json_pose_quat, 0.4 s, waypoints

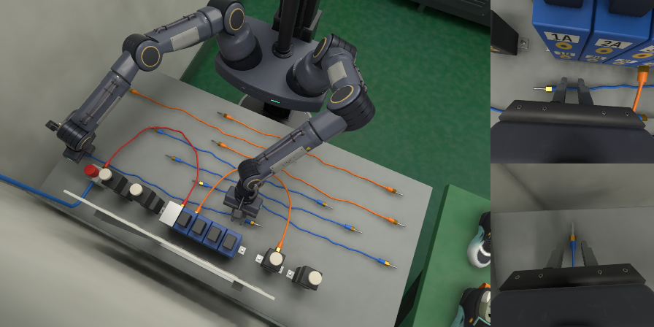R 675 -471 45, 2 -39 -92, -100 -5 0, 34. L 657 129 38, 44 0 -90, 2 -100 0, 21. Base. Camera 812 226 1060, -32 -15 -94, -43 90 0
{"right": {"position": [0.675, -0.471, 0.045], "rotation": [0.139, 0.709, -0.676, 0.145], "gripper": 0.034}, "left": {"position": [0.657, 0.129, 0.038], "rotation": [0.000, -0.974, -0.009, -0.228], "gripper": 0.021}, "base": [0.000, 0.000, 0.000]}

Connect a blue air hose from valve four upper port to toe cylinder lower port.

{"left": {"position": [0.638, 0.134, 0.058], "rotation": [0.047, -0.951, -0.216, -0.216], "gripper": 0.034}}
